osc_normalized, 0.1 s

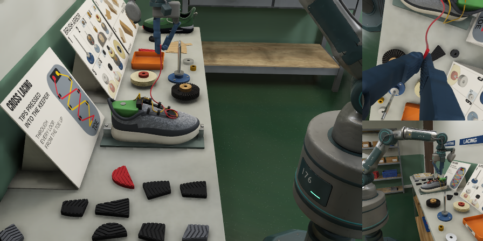R 533 -399 1066, 6 16 -99, 94 -35 0, 2. Base. Camera 849 650 1502, -29 -79 -54, -94 34 2

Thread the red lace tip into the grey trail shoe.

[-0.012, -0.062, -0.113, -0.051, 0.019, -0.001, 0.99, 0.000, 0.000, 0.000]
